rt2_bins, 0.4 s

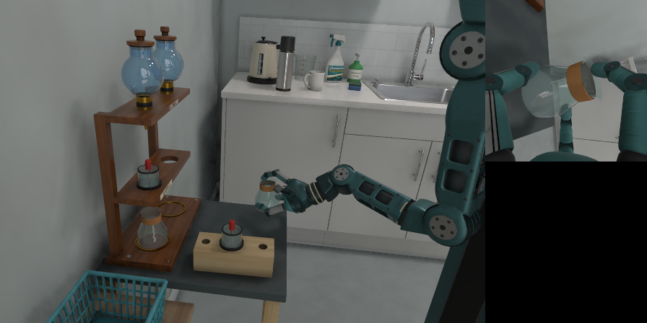R 416 -268 79, 67 -67 -33, -50 -73 47, 80, tips 0 -49 152, 40 23 152, -43 25 152. Camera 493 678 588, 0 -92 -40, -100 -3 5

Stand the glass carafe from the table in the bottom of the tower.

0 162 141 131 125 125 147 143 128 128 128 128 128 128 127 126 128
